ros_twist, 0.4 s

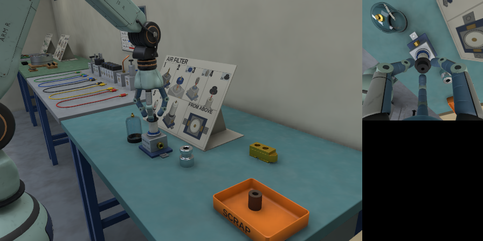R 416 98 131, 0 0 -100, 47 -88 0, 39, tips 0 -27 147, 24 14 146, -24 14 147. Base. Camera 19 -712 439, 50 79 -35, 83 -55 -6

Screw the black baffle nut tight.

twist: {linear: {x: 0.000, y: 0.000, z: 0.000}, angular: {x: 0.00, y: -0.01, z: 2.04}}
gripper: {position: 0.039}
thumb: {thumb_x: 0.000, thumb_y: 0.000, thumb_z: 0.000}
index: {index_x: 0.000, index_y: 0.000, index_z: 0.000}
middle: {middle_x: 0.000, middle_y: 0.000, middle_z: 0.000}
cmd_vel: {linear: {x: 0.000, y: 0.000}, angular: {z: 0.000}}
